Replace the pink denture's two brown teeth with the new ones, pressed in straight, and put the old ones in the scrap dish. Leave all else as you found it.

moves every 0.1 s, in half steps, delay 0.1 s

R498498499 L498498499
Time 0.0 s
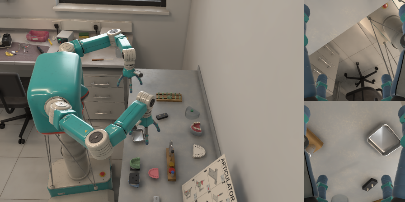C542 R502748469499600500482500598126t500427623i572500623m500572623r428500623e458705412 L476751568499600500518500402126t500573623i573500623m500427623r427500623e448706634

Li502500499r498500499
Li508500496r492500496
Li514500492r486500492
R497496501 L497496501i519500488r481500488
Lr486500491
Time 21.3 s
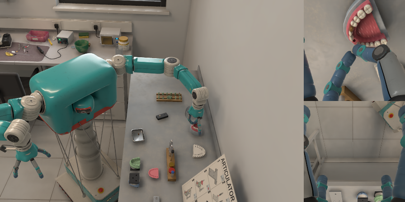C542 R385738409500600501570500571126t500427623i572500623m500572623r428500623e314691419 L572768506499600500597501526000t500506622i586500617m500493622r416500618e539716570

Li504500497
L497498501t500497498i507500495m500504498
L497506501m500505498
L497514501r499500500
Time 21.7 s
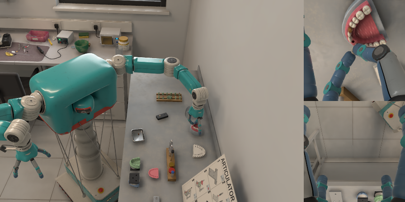C542 R385738409500600501570500571126t500427623i572500623m500572623r428500623e314691419 L572769506500600500597500526001t500507623i585500618m500493622r417500618e539716570

L497518501500502500500
L497518501
L497512501
L499506502
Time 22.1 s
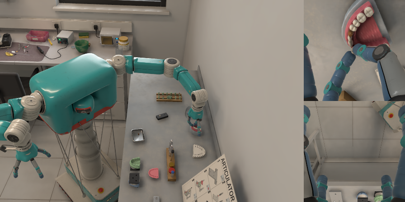C542 R385738409500600501570500571126t500427623i572500623m500572623r428500623e314691419 L572773506500600500597500525000t500507623i587500616m500493623r416500617e539718570

L499502502
hold
hold
L500500500
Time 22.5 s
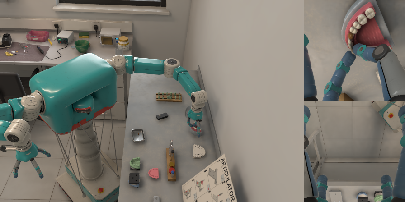C542 R385738409500600501570500571126t500427623i572500623m500572623r428500623e314691419 L572774506500600500597500525000t500507623i587500616m500493623r416500618e539719570

L500504500
L499506502
L499506502t500496498m500505497
Lt500495497i502500498m500506496r501500501
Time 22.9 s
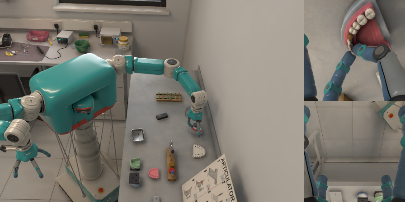C542 R385738409500600501570500571126t500427623i572500623m500572623r428500623e314691419 L572774506500600500597500525000t500507623i587500616m500493623r416500618e539719570

Lt500494497i501500499m500508496r503500502
Lt500493496i500500499m500509495
Lt500492496i501500500m500510495
Li501500499r502500501
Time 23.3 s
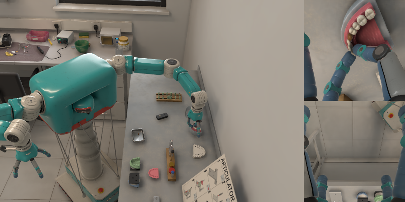C542 R385738409500600501570500571126t500427623i572500623m500572623r428500623e314691419 L572775506500600500597500525000t500507622i584500618m500493622r418500619e539719570

L499500502t500494497i501500499m500508496r502500501
L499498502t500495498m500507497
L499494502t500496498i498500501m500506497
L499490502t500498499m500503499
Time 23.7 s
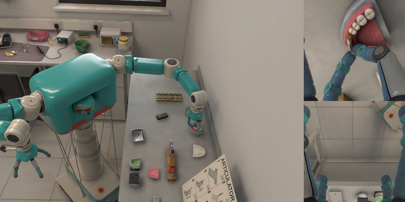C542 R385738409500600501570500571126t500427623i572500623m500572623r428500623e314691419 L572774506500600500597500525000t500506622i585500618m500493622r420500620e539719570

L499480502i499500500r498500498
L499470502i501500499r496500497
L497470501t500498499m500504498r495500497
L497476501i503500498
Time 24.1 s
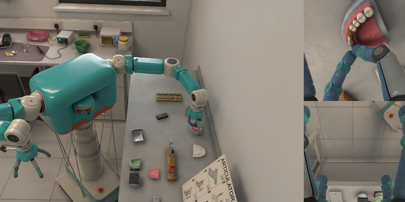C542 R385738409500600501570500571126t500427623i572500623m500572623r428500623e314691419 L572771506500600500597500525000t500505622i583500618m500494622r419500619e539717570

L500486500r497500499
Lr499500499
hold
Lr499500499
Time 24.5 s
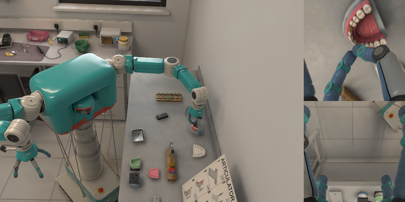C542 R385738409500600501570500571126t500427623i572500623m500572623r428500623e314691419 L572768506500600500597500525000t500506622i585500616m500495622r414500617e539716570

L499498502500504500500r499500499
L499496504500520500500t500501500i503500498m500500499r497500498
L502496508500542500500t500505501i507500495m500495501r493500495
L504496512500574500500t500508501i508500494m500492501r490500493
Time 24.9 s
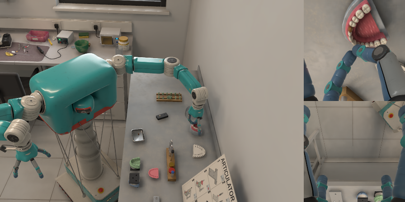C542 R385738409500600501570500571126t500427623i572500623m500572623r428500623e314691419 L572768506500600500598500519000t500506622i586500616m500495622r414500616e539716570

L505494518500600500500t500507501i507500494m500492501r493500495
L508494520500612500500i505500496r496500496
L508494520500610500500
L505494515500588500500
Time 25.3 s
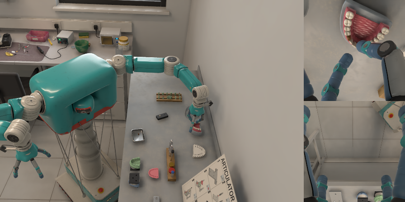C542 R385738409500600501570500571126t500427623i572500623m500572623r428500623e314691419 L573768509500600500589500454013t500514623i594500610m500487623r404500609e539716573

L502494511500560500500r497500497
L501496506500532500500r497500497
hold
hold
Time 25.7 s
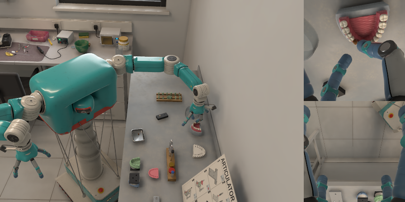C542 R385738409500600501570500571126t500427623i572500623m500572623r428500623e314691419 L574767512500600500558501418015t500514623i596500609m500486623r407500611e539716575

hold
L499514502498500499500
L498528499498502499500
L499532502
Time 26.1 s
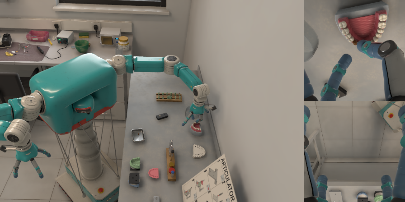C542 R385738409500600501570500571126t500427623i572500623m500572623r428500623e314691419 L574768511500600500557500418015t500514623i596500609m500486623r407500612e539716575

L498524499
L497512501
hold
L499498502
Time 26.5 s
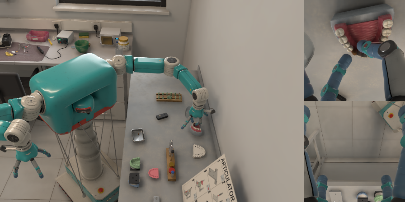C542 R385738409500600501570500571126t500427623i572500623m500572623r428500623e314691419 L574774511500600500557500418015t500514623i596500609m500486623r407500612e539719575

Lt500495500m500504500
hold
Lt500494500m500505500
Lt500494500m500505500
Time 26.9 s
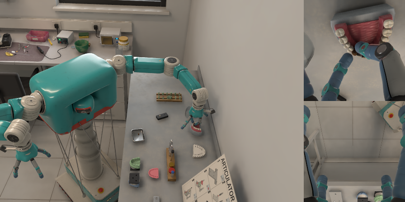C542 R385738409500600501570500571126t500427623i572500623m500572623r428500623e314691419 L574774511500600500557500418008t500510623i596500609m500489623r407500612e539719575

Lt500494500m500505500
Lt500499499m500505500
Lt500496497m500505497r497500497
Lt500491494i497500503m500511492r499500499
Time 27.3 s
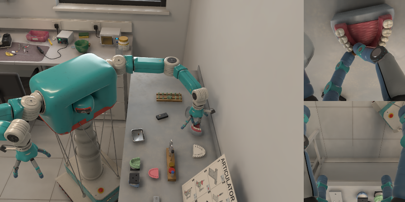C542 R385738409500600501570500571126t500427623i572500623m500572623r428500623e314691419 L574774511500600500557500418003t500507624i596500609m500491624r407500612e539719575

Lt500487492i495500504m500516489r502500501
Li495500504r504500503
Li495500504r504500503
Li495500504r503500502
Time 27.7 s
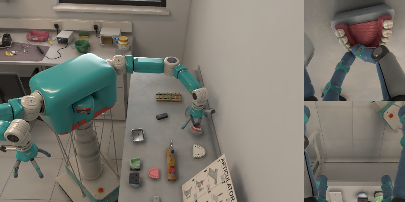C542 R385738409500600501570500571126t500427623i572500623m500572623r428500623e314691419 L574774511500600500557500418000t500505623i591500613m500493622r413500616e539719575

L499496502t500490494i494500504
L499492502t500491495i494500504m500513492
L499486502t500495497i494500504m500508495r499500499
L498478499t500496498i494500503m500506497r497500498
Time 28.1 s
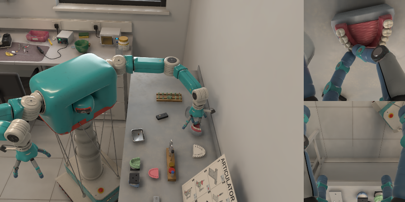C542 R385738409500600501570500571126t500427623i572500623m500572623r428500623e314691419 L574774511500600500557500418000t500506623i585500617m500493622r417500619e539718575

L500470500i496500502r496500497
L499468502
L499474502m500507496r495500497
L499484502
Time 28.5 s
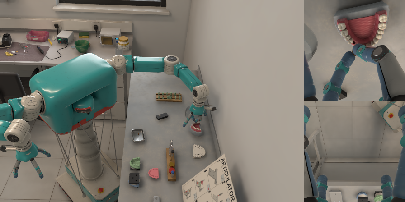C542 R385738409500600501570500571126t500427623i572500623m500572623r428500623e314691419 L574768511500600500557500418001t500506623i580500620m500492623r417500619e539716575

hold
hold
hold
L483494496500506500500
